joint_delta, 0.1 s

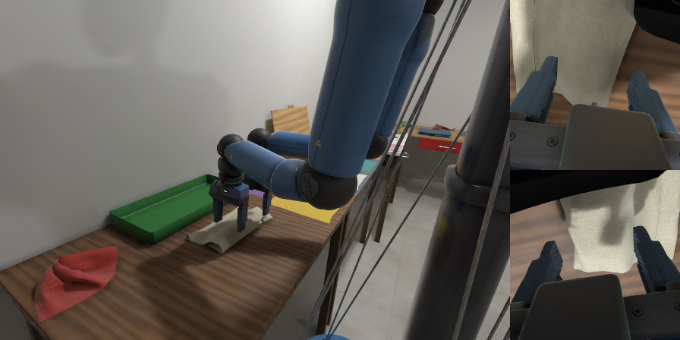R joints -27 2 92 0 -93 -63, 415 -49 61, 3 0 -100, 100 0 3, 76. L joints -22 1 93 0 -93 -68, 421 77 60, 3 0 -100, -100 0 -3, 74. Torso joints 776. Base. Camera -2 626 456, 50 -80 -32, -84 -54 4

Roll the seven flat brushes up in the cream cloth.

R497496490500513503500 L498495491500513502500 B500500500
